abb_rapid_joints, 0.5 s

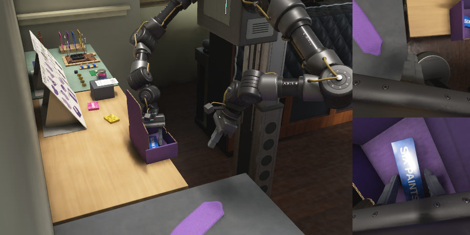R joints 47 7 -93 72 -48 -30 61, 421 17 800, 6 27 -96, 97 -23 0, 52. L joints -11 63 -20 134 -54 -45 95, 314 343 961, 37 -18 -91, -30 -95 6, 0. Torso joints 929. Base. Camera 832 1291 1650, -33 -81 -48, -92 38 -1
T_ROB_R: MoveAbsJ [47.3,7.4,-93.3,71.8,-48.0,-29.9,61.2], vmax, fine, tool0;
T_ROB_R: g_MoveTo 52.1;
T_ROB_L: MoveAbsJ [-11.4,63.1,-20.1,134.0,-54.1,-44.7,95.3], vmax, fine, tool0;
T_ROB_L: g_MoveTo 0.0;
Set_torso [928.7];
Set_base [0.0,0.0,0.0];

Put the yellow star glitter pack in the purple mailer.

T_ROB_R: MoveAbsJ [48.9,9.8,-91.0,79.9,-53.8,-32.9,66.9], vmax, fine, tool0;
T_ROB_L: MoveAbsJ [-11.3,63.0,-20.2,134.1,-54.2,-44.8,95.5], vmax, fine, tool0;
